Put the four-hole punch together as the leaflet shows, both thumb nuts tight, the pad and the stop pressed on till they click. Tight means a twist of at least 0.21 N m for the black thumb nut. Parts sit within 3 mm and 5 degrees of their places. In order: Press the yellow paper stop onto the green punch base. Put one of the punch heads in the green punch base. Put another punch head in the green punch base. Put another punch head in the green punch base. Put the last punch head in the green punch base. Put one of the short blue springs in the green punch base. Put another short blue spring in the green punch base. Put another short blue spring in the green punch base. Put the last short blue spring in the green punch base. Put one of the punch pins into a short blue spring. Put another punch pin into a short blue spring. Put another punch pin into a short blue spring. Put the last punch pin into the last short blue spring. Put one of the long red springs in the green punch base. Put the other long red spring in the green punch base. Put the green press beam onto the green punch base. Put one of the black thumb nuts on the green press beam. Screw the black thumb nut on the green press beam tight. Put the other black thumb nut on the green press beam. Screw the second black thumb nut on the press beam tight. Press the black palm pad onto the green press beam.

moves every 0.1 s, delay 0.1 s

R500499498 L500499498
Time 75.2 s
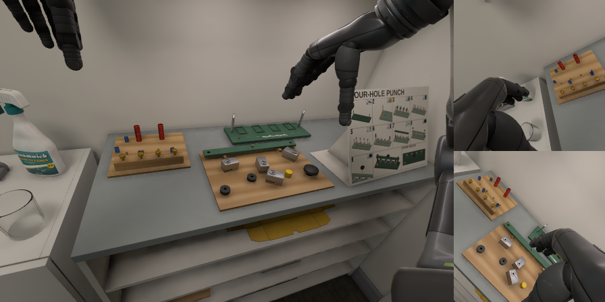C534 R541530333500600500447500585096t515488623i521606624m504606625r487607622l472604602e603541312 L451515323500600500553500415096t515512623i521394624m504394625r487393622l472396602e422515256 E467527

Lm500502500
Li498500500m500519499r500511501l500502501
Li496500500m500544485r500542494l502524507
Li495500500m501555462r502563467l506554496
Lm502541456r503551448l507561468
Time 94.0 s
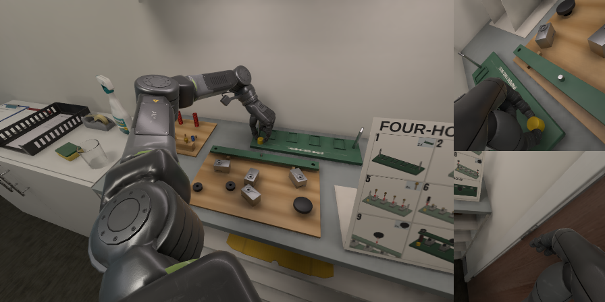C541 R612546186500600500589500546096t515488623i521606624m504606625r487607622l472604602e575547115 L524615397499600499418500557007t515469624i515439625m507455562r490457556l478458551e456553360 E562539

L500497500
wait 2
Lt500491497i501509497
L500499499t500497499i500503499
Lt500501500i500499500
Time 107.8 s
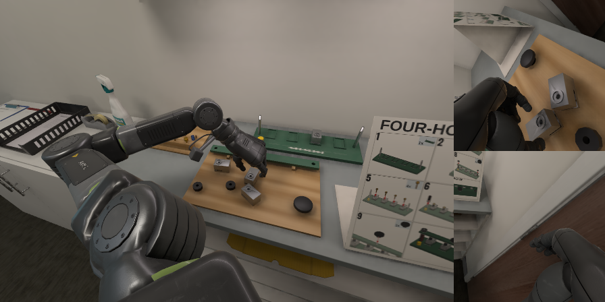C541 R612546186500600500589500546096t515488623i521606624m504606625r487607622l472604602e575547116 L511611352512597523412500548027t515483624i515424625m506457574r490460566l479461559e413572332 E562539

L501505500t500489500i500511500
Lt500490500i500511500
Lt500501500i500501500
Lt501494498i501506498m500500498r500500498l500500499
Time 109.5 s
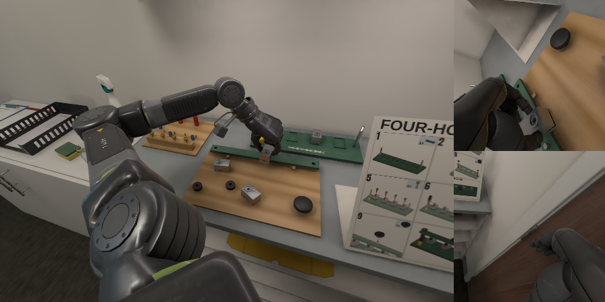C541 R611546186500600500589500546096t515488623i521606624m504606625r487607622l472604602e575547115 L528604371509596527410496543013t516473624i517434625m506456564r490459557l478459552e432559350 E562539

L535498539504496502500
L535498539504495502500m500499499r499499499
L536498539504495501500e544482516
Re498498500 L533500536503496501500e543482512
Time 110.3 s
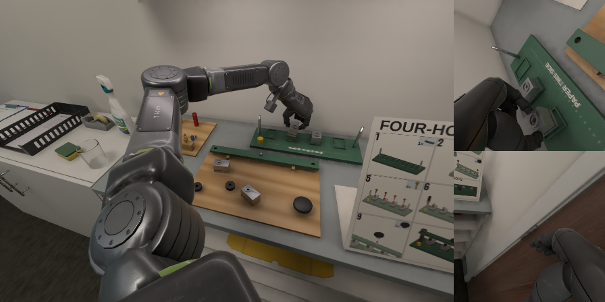C541 R611546186500600500589500546096t515488623i521606624m504606625r487607622l472604602e574547115 L554607400501594533406490533014t516473624i517434625m506455562r489458556l478458551e464549360 E562539

hold
hold
hold
hold
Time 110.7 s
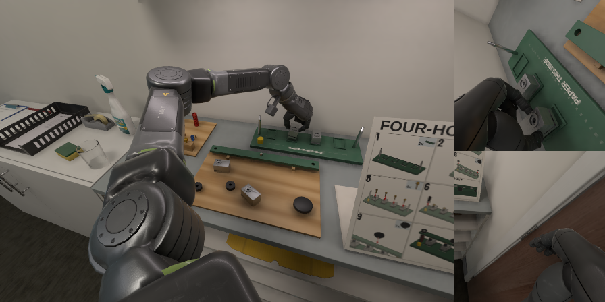C541 R612546186500600500589500546096t515488623i521606624m504606625r487607622l472604602e575547115 L554609401502594534406490533014t516473624i517434625m506455562r489458556l478458551e464549360 E562539

hold
L500497499
hold
L499497498
hold
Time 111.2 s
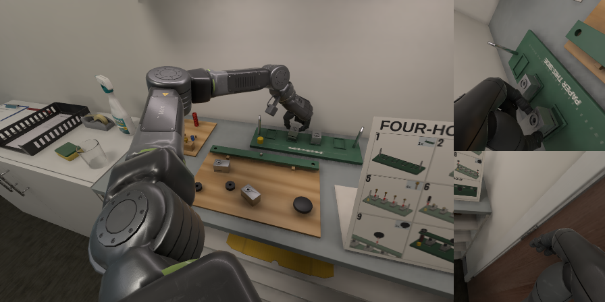C541 R612546186500600500589500546096t515488623i521606624m504606625r487607622l472604602e574547115 L554608401502594534406490533014t516473624i517434625m506455562r489458556l478458551e464549360 E562539

L500498499
hold
L500500499501499499500
L499502499503498497500
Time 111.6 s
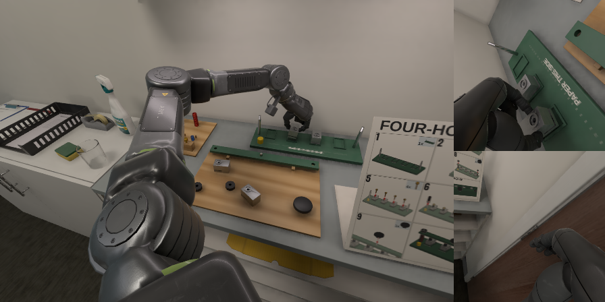C541 R612546186500600500589500546096t515488623i521606624m504606625r487607622l472604602e574547115 L554608401502594534406490533014t516473624i517434625m506455562r489458556l478458551e464549360 E562539

L498503498504499497500t503480494r500499500
L498503499
L501502497
L503501494
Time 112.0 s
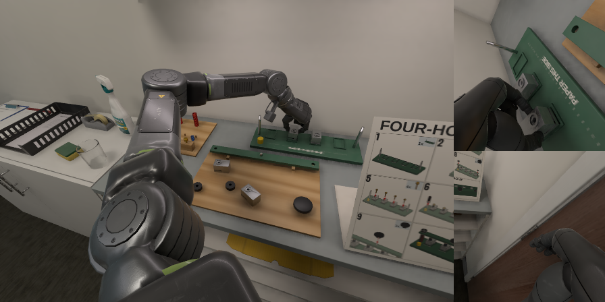C541 R612546186500600500589500546096t515488623i521606624m504606625r487607622l472604602e575547115 L554611400504593538405492531014t517473624i517434625m506455562r490457556l478458551e461550360 E562539

L502499494498500499500
L500499497496500496500
L499501500494500495500
L499501501493500495500
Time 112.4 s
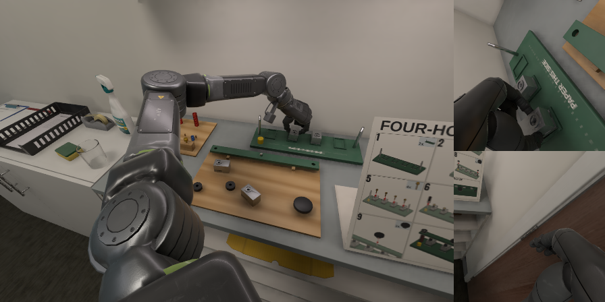C541 R612546186500600500589500546096t515488623i521606624m504606625r487607622l472604602e575547115 L554611400508594533405497531014t515474624i516435625m506455562r490457556l478458551e461551360 E562539

L499501501494500496500
L499501500
L500501499
hold
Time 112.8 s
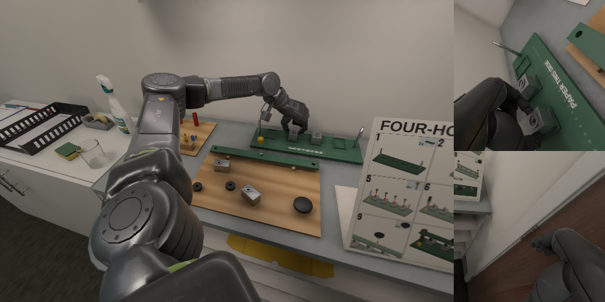C541 R612546186500600500589500546096t515488623i521606624m504606625r487607622l472604602e575547115 L554612400512595528405502531014t515474624i516434625m506455562r490457556l478458551e460552360 E562539

hold
Lt503484496i501515495
L500499498t501495499i500505499
Lt500501500i500499500
Lt500501500i501499500
Lt501501500i501498500
Lt501501500i501498500
Lt501504500i500495500m500501502r500501501l500501501
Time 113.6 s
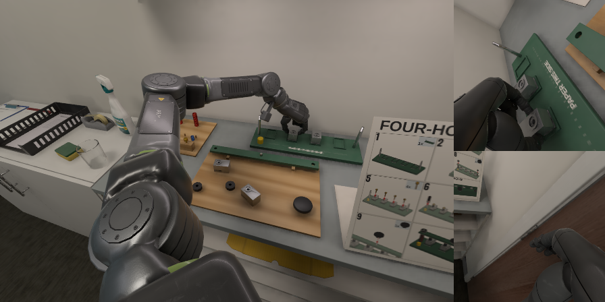C541 R612546186500600500589500546096t515488623i521606624m504606625r487607622l472604602e575547115 L554612400511595528405502531018t515476624i517432625m506455562r490457556l478458551e460552360 E562539

L500498500t500505500i499495500m500501505r500500503
L500492500t500504500i499496500m500501506r500502506l501502505
L499484499i499497500m500500506r500501504l501501503
L494477491500501500500t500506500i499492500m500500506r500503504l501502504
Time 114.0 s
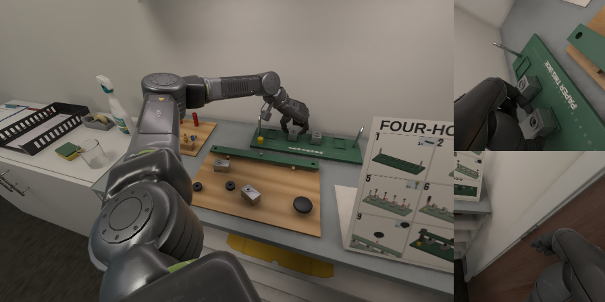C541 R612546186500600500589500546096t515488623i521606624m504606625r487607622l472604602e575547115 L554610400512595528405502531024t515481624i516427625m506456568r490458560l478460554e460552360 E562539

L487474480500503500500t500512500i499487500m500500505r500502504l501501503
L478482468500507500500r500501504l501501503
L471493460499511501500m500500502r500500502
L468498456499513501500r500499501l500500501
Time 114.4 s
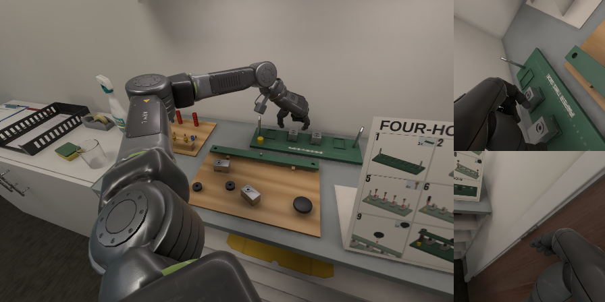C541 R612546186500600500589500546096t515488623i521606624m504606625r487607622l472604602e574547115 L548602392513595528407502536040t515490624i515415625m506456573r490461565l479462558e451552358 E562539

L468499455499513501500l500500501
L468500455498513502500e467515483
L468500455498514502500r500500501l500499501e470516482
L469500455499514502500e472518481
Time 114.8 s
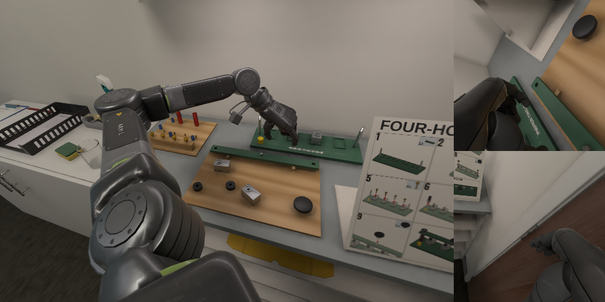C541 R611545186500600500589500546096t515488623i521606624m504606625r487607622l472604602e575547115 L533601370517596524417501555043t515493624i515414625m506456574r490460566l479462559e432559350 E562539

L469499455499514501500
L469500455498514501500
L469500455498513502500
L470502457499512502500e478514477
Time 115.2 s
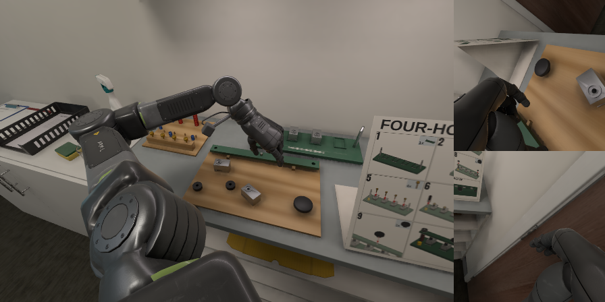C541 R611546186500600500589500546096t515488623i521606624m504606625r487607622l472604602e575547115 L521601353520596520428501569043t515493624i515414625m506456574r490460566l479461560e423564343 E562539

L473504461499511502500e481514478
L482510473
L491515486499503501500
L497511495
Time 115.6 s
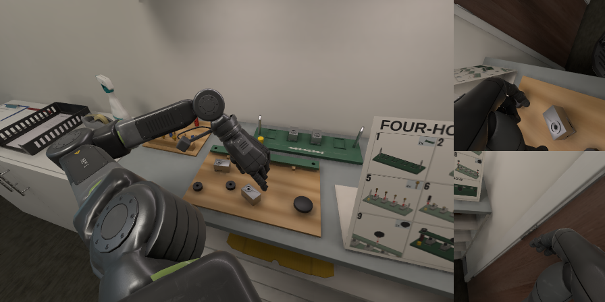C541 R612546186500600500589500546096t515488623i521606624m504606625r487607622l472604602e575547116 L509603337521596517438500579043t515493624i515414625m506456574r490460566l479461560e414570334 E562539

hold
hold
hold
hold
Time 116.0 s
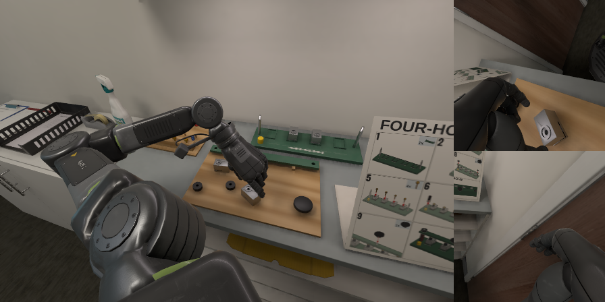C541 R612546186500600500589500546096t515488623i521606624m504606625r487607622l472604602e575547115 L508606336521597516439500579043t515493624i515414625m506456574r490460566l479461560e413570332 E562539

hold
L502500502
L502501502
hold
hold
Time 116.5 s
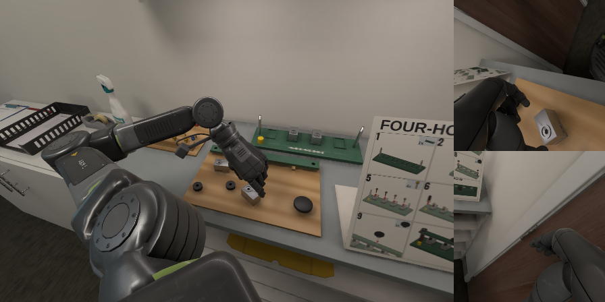C541 R611546186500600500589500546096t515488623i521606624m504606625r487607622l472604602e575547115 L508606336521597516439500579043t515493624i515414625m506456574r490460566l479461560e413570332 E562539

hold
L501507501
L501514501
L501516501
L501514500t500497500i500503500
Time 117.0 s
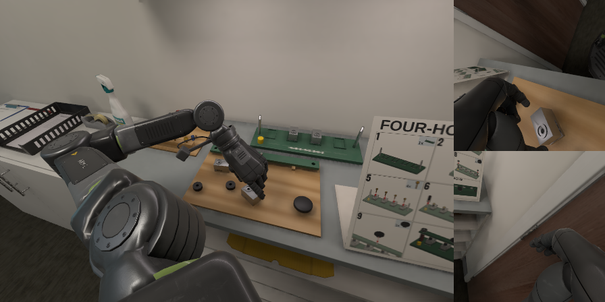C541 R611546186500600500589500546096t515488623i521606624m504606625r487607622l472604602e575547115 L509609336521597516439500579043t515493624i515414625m506456574r490460566l479461560e413570332 E562539

L501510500t500491500i500509500
L501505500t500488500i500513500
Lt500489500
Lt500496500i501504500r500500499
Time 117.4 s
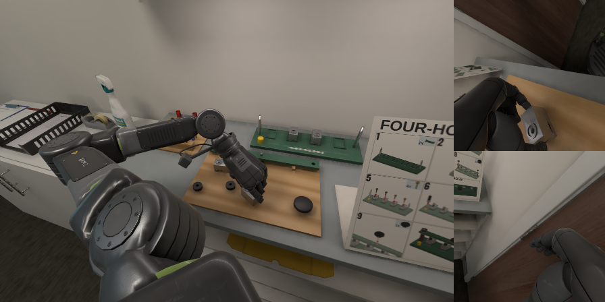C541 R611546186500600500589500546096t515488623i521606624m504606625r487607622l472604602e575547115 L509614336521597516439500579031t515485624i515423625m506456574r490460566l479461560e413569332 E562539

Lt501488498i502511498m500500497r500500497l500500498
Lt502480496i503519496l501500497
Lt502479496i502520495m500500497r500500497
Lt502476495i502523494m500500497r500500497l501499497
Lm500500497r500500497
Li502522495m500500497r500500497l500500498
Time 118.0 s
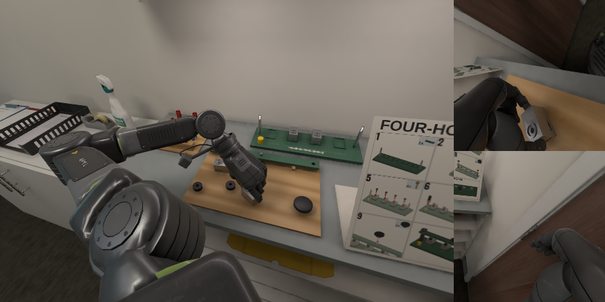C541 R612546186500600500589500546096t515488623i521606624m504606625r487607622l472604602e575547115 L509614336521597516439500579028t515484624i515425625m506456570r490460562l479460556e413569332 E562539

L501495501m500500497r500500497l500500498e501504500
L501488501
L504479506500497500500i503523495m500500497r500499497l500499498
L507471514500493499500
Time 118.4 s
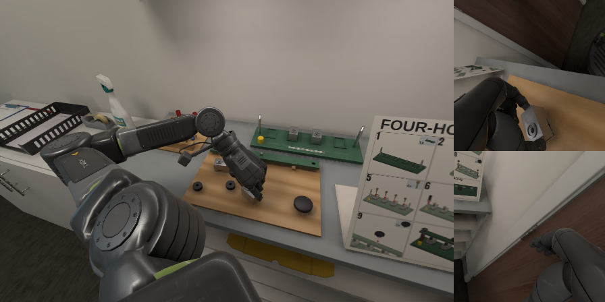C541 R611546186500600500589500546096t515488623i521606624m504606625r487607622l472604602e575547115 L508612336521597516439500579028t516484624i515425625m506456567r490460559l479460554e413570332 E562539

L509473520500488499500m500500497l500499498
L509483521500484499500
L509491521500482499500m500499498r500499499l500499499e502500502
L509495521500481499500e501502501
